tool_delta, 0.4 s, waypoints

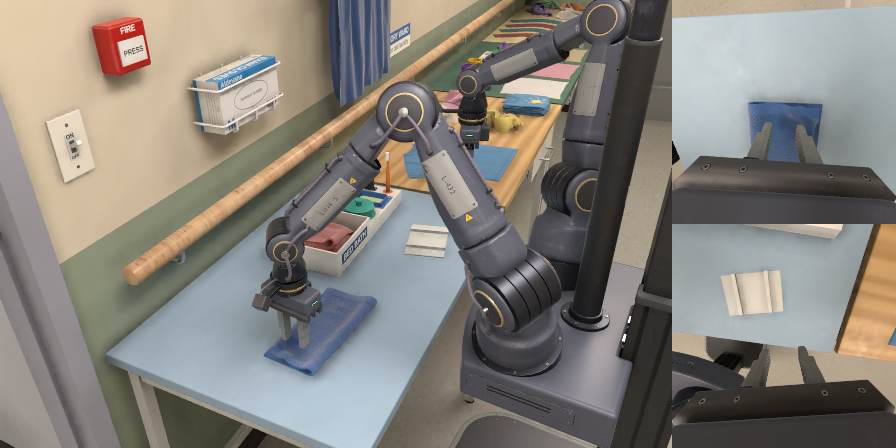R 308 642 1368, 0 100 0, 24 0 97, 39. L -114 771 890, 0 100 0, -82 0 58, 33. Base. Camera 830, -2 50 86, 100 4 0

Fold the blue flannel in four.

R500500500 L500501506500500554500
